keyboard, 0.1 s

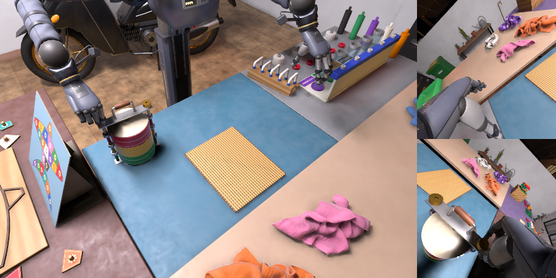R -342 591 575, -1 100 0, 68 1 -73, 13, tips 14 27 125, 16 64 125, 7 45 69, -10 42 62, -22 41 55. L 340 525 747, 0 100 0, -56 0 83, 96, tips 15 12 123, 21 -106 124, 4 -106 125, -13 -107 122, -28 -104 102. Base. Camera 818, 1 76 65, 100 -1 0

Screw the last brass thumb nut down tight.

R> z5 thumb 0 -2 0 index 0 2 0
